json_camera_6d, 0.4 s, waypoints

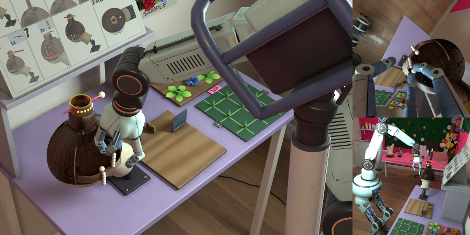R -136 71 1233, -23 63 75, -72 -63 31, 33, tips 0 -45 147, 12 7 148, -13 8 147. Base. Camera 1158, 5 -73 -68
{"arm": {"position": [-0.136, 0.071, 1.233], "rotation": [-0.659, 0.464, -0.591, -0.716, -0.627, 0.307], "gripper": 0.033, "thumb": [0.000, -0.045, 0.147], "index": [0.012, 0.007, 0.148], "middle": [-0.013, 0.008, 0.147]}, "base": [0.000, 0.000, 0.000]}

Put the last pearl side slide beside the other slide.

{"arm": {"position": [-0.138, 0.075, 1.239], "rotation": [-0.659, 0.464, -0.592, -0.716, -0.627, 0.306], "gripper": 0.030, "thumb": [0.000, -0.045, 0.147], "index": [0.009, 0.007, 0.147], "middle": [-0.011, 0.007, 0.146]}, "base": [0.000, 0.000, 0.000]}
